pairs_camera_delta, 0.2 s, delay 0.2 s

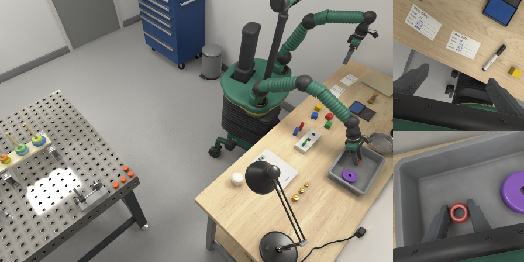R 900 166 1457, 39 81 43, -69 57 -44, 35. L 956 -466 1651, 1 62 78, -54 66 -52, 110. Base. Camera 2178, -1 -62 -78

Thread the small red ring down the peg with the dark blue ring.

R: position x=-2 y=-43 z=-49 rotation rx=+0.0 ry=-0.1 rz=-0.2 grip=-9 | L: position x=+0 y=+0 z=+0 rotation rx=-0.1 ry=+0.0 rz=+0.0 | base forward=+0 left=+0 turn_left=+0.0
